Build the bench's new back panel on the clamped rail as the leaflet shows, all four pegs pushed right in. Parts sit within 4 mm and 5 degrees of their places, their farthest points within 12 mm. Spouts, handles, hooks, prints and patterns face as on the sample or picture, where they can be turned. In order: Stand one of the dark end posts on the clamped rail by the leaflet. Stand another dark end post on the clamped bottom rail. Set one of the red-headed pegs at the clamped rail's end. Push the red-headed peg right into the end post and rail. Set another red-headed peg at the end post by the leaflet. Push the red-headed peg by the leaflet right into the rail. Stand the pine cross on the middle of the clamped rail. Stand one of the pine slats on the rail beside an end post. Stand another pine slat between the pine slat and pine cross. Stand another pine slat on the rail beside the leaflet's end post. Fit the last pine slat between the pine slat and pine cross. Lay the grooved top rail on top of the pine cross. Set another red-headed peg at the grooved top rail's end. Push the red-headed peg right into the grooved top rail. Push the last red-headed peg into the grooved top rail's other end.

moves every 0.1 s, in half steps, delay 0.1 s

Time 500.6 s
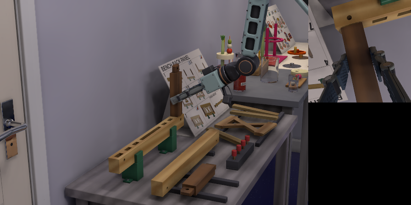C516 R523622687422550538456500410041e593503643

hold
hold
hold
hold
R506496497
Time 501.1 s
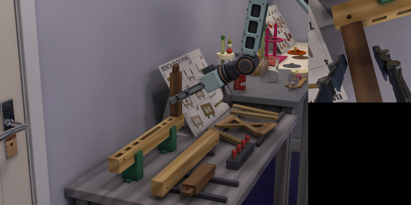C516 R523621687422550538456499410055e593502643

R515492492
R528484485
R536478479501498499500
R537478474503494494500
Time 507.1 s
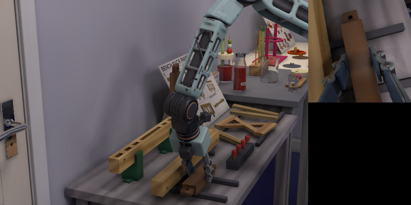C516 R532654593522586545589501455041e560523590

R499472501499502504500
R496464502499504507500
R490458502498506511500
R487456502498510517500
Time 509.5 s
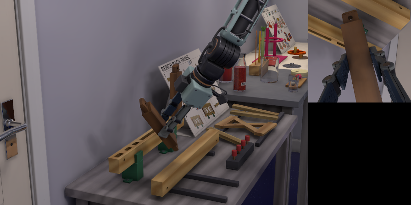C516 R506615591445577532506542409041e595490579

R456482500485520527500
R452484502485520527500
R449484502484518529500
R448486503483518528500
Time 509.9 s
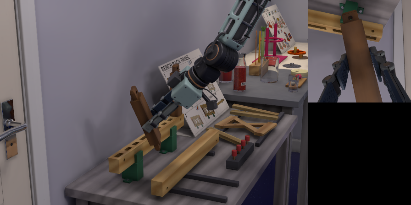C516 R496611591434568534484531406041e592492577

R448488503483520528500
R448488503483518528500
R453496503485516525500
R459502506487514520500
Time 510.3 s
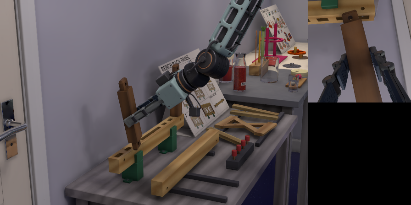C516 R485608592426557535466514407041e586496576

R468508503491512516500
R477510501493508513500
R487510502495504509500
R493506502497502503500
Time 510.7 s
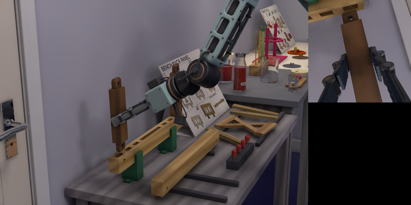C516 R477609593423550538457502410041e580502576

R497502500
Re500504492
R501500501
hold
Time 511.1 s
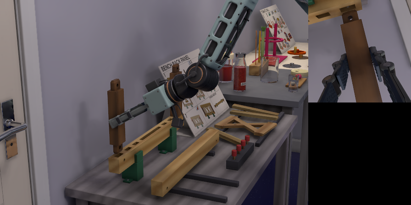C516 R476610593422550538456500410041e579503575

R500500500
hold
R500500500500500503500
hold
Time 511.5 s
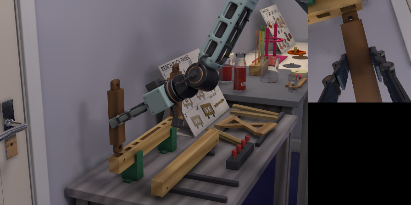C516 R476610593422550538456500410041e579503575

R501502499
R501504499
R503508500
R503514500
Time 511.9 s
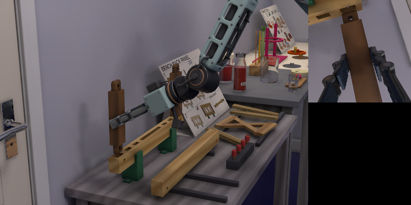C516 R477611593422549538456499410041e578503575

R501518501500502500500
R500518500
R501520499499500499500
R501526499500500497500
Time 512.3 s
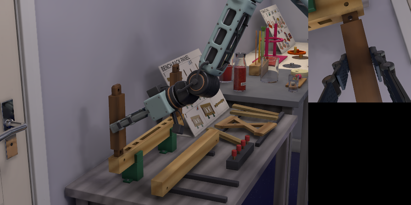C516 R477614593422549539455499411041e576506574

R501538499
R501548501
R501548501497498494500
R503544500498498493500
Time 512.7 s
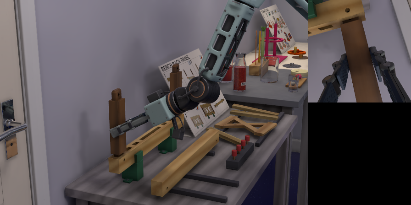C516 R477618593422548539455499411041e574508574

R503540500
R503538500498500493500
R503538500e493512493
hold
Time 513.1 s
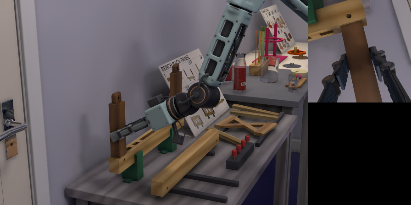C516 R477621593421548539455499411041e572511573

hold
hold
R503522500498500493500
R503514500498500496500
R501508499
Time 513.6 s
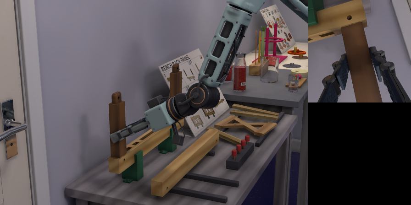C516 R477621593421548539455499411041e572511572

R500502500499500499500
R500500500
R500500500499500499514
hold
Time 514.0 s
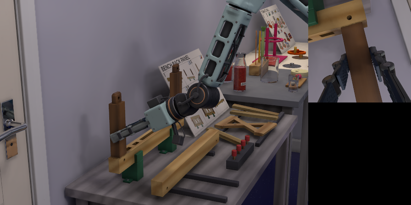C516 R477621593421548539455499411041e572511573

hold
hold
hold
hold
R506496497
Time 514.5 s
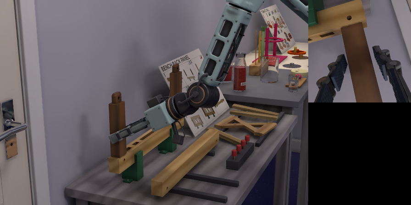C516 R477621593422549539455499411055e572510573

R514492494
R528484488
R539482482500500497500
R549482477502498491500
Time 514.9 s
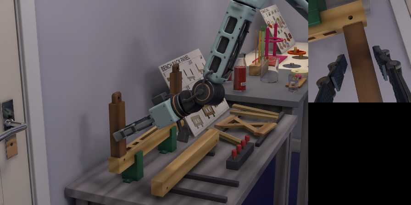C516 R482618590422549538455499410055e576506572

R556486478505496486500
R560496479506492479500
R560506482506490473500e538468497
R559512486507490469500e537472499
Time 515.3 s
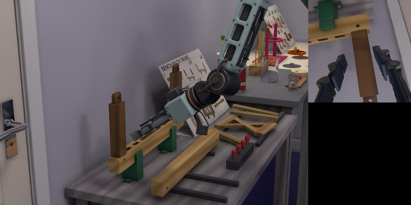C516 R493617586427557537460508409055e582500573

R560514491509490467500
R564516496510490466500
R564516502509488464500
R564516510507488466500
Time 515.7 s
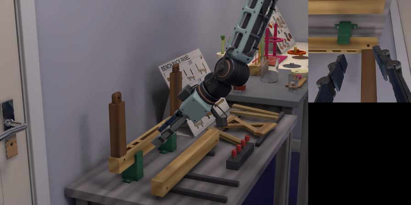C516 R507620584440571536471522407055e589495573

R564516519507488466494
R567514524507488466500
R569514531507488463493
R569514540507488463500
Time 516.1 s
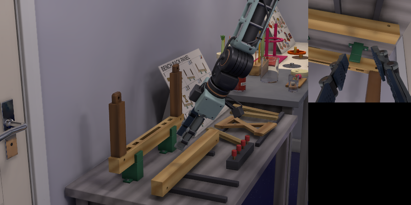C516 R521623589456583535487533406047e594491578

R568516547506488464496
R566514550506488464500
R563512550506488464496
R557512547506488464500
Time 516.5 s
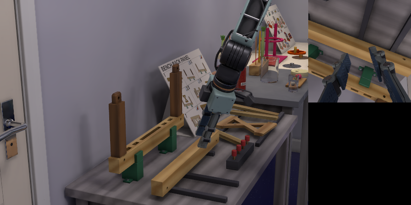C516 R536626598476590535505538408039e595488587

R551512545504488466500
R546512542504488466500
R538512538506488464500
R534510534504486463500
